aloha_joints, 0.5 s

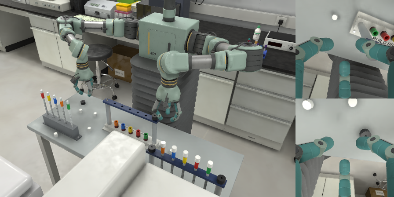R joints 98 61 -105 126 -121 98 -34, 391 -287 102, 0 0 -100, -36 -93 0, 38, tips 0 -27 146, 23 14 146, -23 13 147. L joints 112 46 -105 109 -109 104 -11, 464 228 205, 0 0 -100, 77 -64 0, 38, tips 0 27 147, 23 -14 147, -23 -13 147. Torso joints 336. Base. Camera 1181 557 831, -71 -42 -57, -51 86 1
[1.946, 0.796, -1.828, 1.907, -1.895, 1.817, -0.197, 0.27, 0.000, 0.027, 0.147, 0.023, -0.014, 0.147, -0.023, -0.013, 0.147, 1.713, 1.066, -1.826, 2.199, -2.115, 1.706, -0.592, 0.27, 0.000, -0.027, 0.146, 0.023, 0.014, 0.146, -0.023, 0.013, 0.147, 0.336, 0.000, 0.000, 0.000]

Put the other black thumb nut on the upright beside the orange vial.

[1.908, 0.688, -1.753, 1.882, -1.898, 1.844, 0.219, 0.27, 0.000, 0.027, 0.147, 0.024, -0.014, 0.147, -0.023, -0.014, 0.147, 1.602, 1.185, -1.913, 2.139, -2.185, 1.543, -0.875, 0.27, 0.000, -0.026, 0.146, 0.024, 0.014, 0.146, -0.023, 0.013, 0.147, 0.336, 0.000, 0.000, 0.000]
